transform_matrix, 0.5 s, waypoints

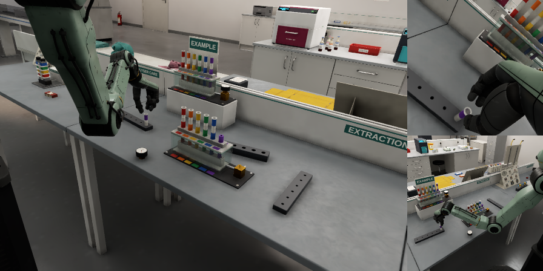R 528 455 103, 0 0 -100, 98 20 1, 26, tips 19 33 148, 31 79 150, 8 79 150, -14 48 80. Base. Camera -93 -591 587, 61 65 -45, 74 -66 5
matrix: -0.203 0.979 0.005 0.528 0.979 0.203 0.001 0.455 0.000 0.005 -1.000 0.103; gripper: 0.026; thumb: 0.019 0.033 0.148; index: 0.031 0.079 0.150; middle: 0.008 0.079 0.150; ring: -0.014 0.048 0.080
base: 0.000 0.000 0.000

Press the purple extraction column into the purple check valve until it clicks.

matrix: -0.203 0.979 0.001 0.529 0.979 0.203 -0.006 0.454 -0.006 -0.001 -1.000 0.073; gripper: 0.023; thumb: 0.019 0.035 0.148; index: 0.031 0.076 0.150; middle: 0.008 0.076 0.150; ring: -0.014 0.048 0.079
